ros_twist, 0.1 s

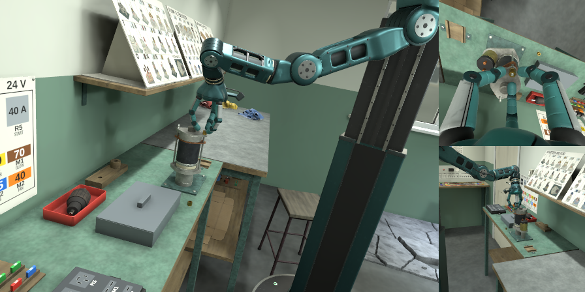R 383 -449 221, 2 -3 -100, 97 24 1, 27, tips 0 -21 152, 18 10 152, -20 11 153. Base. Camera 1142 63 462, -82 -48 -31, -55 82 18

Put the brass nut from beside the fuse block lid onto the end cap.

twist: {linear: {x: -0.002, y: -0.001, z: 0.033}, angular: {x: 0.02, y: 0.07, z: 0.83}}
gripper: {position: 0.026}
thumb: {thumb_x: 0.000, thumb_y: 0.000, thumb_z: 0.000}
index: {index_x: 0.000, index_y: 0.000, index_z: 0.000}
middle: {middle_x: 0.000, middle_y: 0.000, middle_z: 0.000}
cmd_vel: {linear: {x: 0.000, y: 0.000}, angular: {z: 0.00}}
